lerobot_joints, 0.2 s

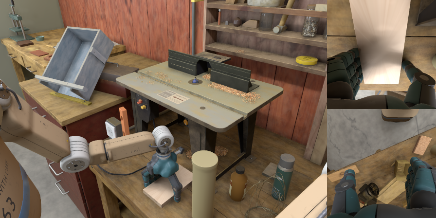R joints 57 16 61 19 -117 -80, 664 -241 308, 0 0 -100, 0 100 0, 156, tips 0 -96 181, 43 93 184, 14 93 184, -14 93 184, -43 93 184. L joints 23 19 70 -162 93 -65, 523 360 26, -1 2 -100, 43 -90 -2, 123, tips 0 76 181, 43 -72 183, 14 -72 183, -14 -72 183, -43 -72 183. Torso joints 563. Camera 306 -434 869, 24 84 -48, 95 -30 -5
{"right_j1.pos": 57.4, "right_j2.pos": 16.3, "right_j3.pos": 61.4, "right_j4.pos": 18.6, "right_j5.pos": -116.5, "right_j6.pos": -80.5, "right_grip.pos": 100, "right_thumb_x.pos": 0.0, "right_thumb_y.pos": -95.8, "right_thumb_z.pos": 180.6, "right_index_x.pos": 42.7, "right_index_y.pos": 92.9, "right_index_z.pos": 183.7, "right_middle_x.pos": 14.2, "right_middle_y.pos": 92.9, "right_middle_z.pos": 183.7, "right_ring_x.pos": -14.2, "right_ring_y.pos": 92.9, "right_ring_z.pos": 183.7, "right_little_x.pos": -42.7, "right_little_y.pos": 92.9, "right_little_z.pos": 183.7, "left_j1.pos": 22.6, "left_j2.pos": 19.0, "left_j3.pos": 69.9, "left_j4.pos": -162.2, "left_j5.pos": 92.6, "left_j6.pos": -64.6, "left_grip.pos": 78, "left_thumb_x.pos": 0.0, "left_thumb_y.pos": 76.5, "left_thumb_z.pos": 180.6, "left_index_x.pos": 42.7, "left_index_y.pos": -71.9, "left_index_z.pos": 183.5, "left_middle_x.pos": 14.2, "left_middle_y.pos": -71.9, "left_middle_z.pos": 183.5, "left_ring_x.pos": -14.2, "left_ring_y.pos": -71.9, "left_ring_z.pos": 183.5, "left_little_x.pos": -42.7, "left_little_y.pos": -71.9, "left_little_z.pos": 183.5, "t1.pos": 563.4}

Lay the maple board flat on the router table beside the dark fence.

{"right_j1.pos": 57.4, "right_j2.pos": 16.3, "right_j3.pos": 61.4, "right_j4.pos": 18.6, "right_j5.pos": -116.5, "right_j6.pos": -80.5, "right_grip.pos": 100, "right_thumb_x.pos": 0.0, "right_thumb_y.pos": -95.8, "right_thumb_z.pos": 180.6, "right_index_x.pos": 42.7, "right_index_y.pos": 92.8, "right_index_z.pos": 183.7, "right_middle_x.pos": 14.2, "right_middle_y.pos": 92.8, "right_middle_z.pos": 183.7, "right_ring_x.pos": -14.2, "right_ring_y.pos": 92.8, "right_ring_z.pos": 183.7, "right_little_x.pos": -42.7, "right_little_y.pos": 92.8, "right_little_z.pos": 183.7, "left_j1.pos": 22.7, "left_j2.pos": 19.0, "left_j3.pos": 69.9, "left_j4.pos": -162.3, "left_j5.pos": 92.6, "left_j6.pos": -64.6, "left_grip.pos": 64, "left_thumb_x.pos": 0.0, "left_thumb_y.pos": 65.5, "left_thumb_z.pos": 180.6, "left_index_x.pos": 42.7, "left_index_y.pos": -59.9, "left_index_z.pos": 183.5, "left_middle_x.pos": 14.2, "left_middle_y.pos": -59.9, "left_middle_z.pos": 183.5, "left_ring_x.pos": -14.2, "left_ring_y.pos": -59.9, "left_ring_z.pos": 183.5, "left_little_x.pos": -42.7, "left_little_y.pos": -59.9, "left_little_z.pos": 183.5, "t1.pos": 563.4}
